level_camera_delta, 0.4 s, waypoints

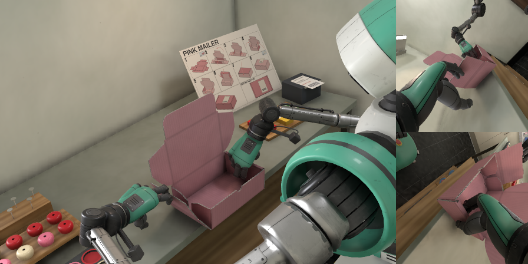R 70 775 1074, -13 89 44, -62 27 -73, 5, tips 15 35 124, 23 56 124, 7 54 125, -10 43 56, -22 42 51. L -173 703 832, 10 79 60, -69 49 -53, 65, tips 15 -7 124, 24 -87 125, 6 -87 125, -10 -40 66, -22 -39 60. Base. Camera 808, -5 50 86, 100 9 0

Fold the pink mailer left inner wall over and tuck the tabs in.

R501503500500500499495t499524490i500497499m499493497r500500500l500500500 L540495544516509487504t500502500i500498500m500497500r500500499l500500500 B500500500
